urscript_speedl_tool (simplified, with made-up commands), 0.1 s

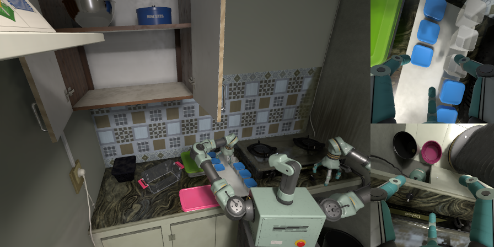R 837 850 928, 0 100 0, -100 0 4, 118, tips 0 -67 147, 58 34 146, -58 34 146. L 270 888 1220, -6 91 40, 51 -31 80, 99, tips 0 58 146, 50 -29 146, -50 -29 147. Base. Camera 1864, -2 43 90, 100 4 0

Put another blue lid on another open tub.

right: speedl(in_tool([0.000, 0.000, 0.000, 0.00, 0.00, 0.00]), a=5)
right: rq_move(44)
right: set_thumb([0.000, 0.000, 0.000])
right: set_index([0.000, 0.000, 0.000])
right: set_middle([0.000, 0.000, 0.000])
left: speedl(in_tool([0.063, 0.034, 0.065, -0.05, 0.00, -1.12]), a=5)
left: rq_move(78)
left: set_thumb([0.000, 0.000, 0.000])
left: set_index([0.000, 0.000, 0.000])
left: set_middle([0.000, 0.000, 0.000])
set_base([0.000, 0.000, 0.00])
